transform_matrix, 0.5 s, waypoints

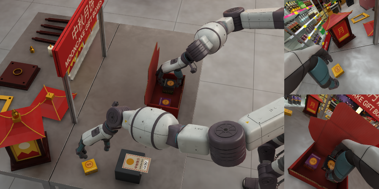R 669 -48 927, 0 0 -100, 100 -1 0, 53, tips 22 21 153, 30 94 155, 6 95 154. L 918 424 925, -1 0 -100, -89 -45 1, 75, tips 21 -10 153, 30 -106 155, 6 -106 155. Base. Camera 538 1250 2246, 14 -66 -74, -98 -21 0
right matrix: 0.012 1.000 -0.003 0.669 1.000 -0.012 -0.004 -0.048 -0.004 -0.002 -1.000 0.927; gripper: 0.053; thumb: 0.022 0.021 0.153; index: 0.030 0.094 0.155; middle: 0.006 0.095 0.154
left matrix: 0.449 -0.893 -0.006 0.918 -0.893 -0.449 -0.004 0.424 0.001 0.007 -1.000 0.925; gripper: 0.075; thumb: 0.021 -0.010 0.153; index: 0.030 -0.106 0.155; middle: 0.006 -0.106 0.155
base: 0.000 0.000 0.000

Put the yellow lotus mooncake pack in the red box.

right matrix: 0.012 1.000 0.001 0.669 1.000 -0.012 0.004 -0.047 0.004 0.001 -1.000 0.927; gripper: 0.039; thumb: 0.022 0.029 0.152; index: 0.030 0.088 0.154; middle: 0.006 0.093 0.154
left matrix: 0.529 -0.849 0.003 0.949 -0.849 -0.529 0.006 0.450 -0.004 -0.006 -1.000 0.874; thumb: 0.021 -0.011 0.153
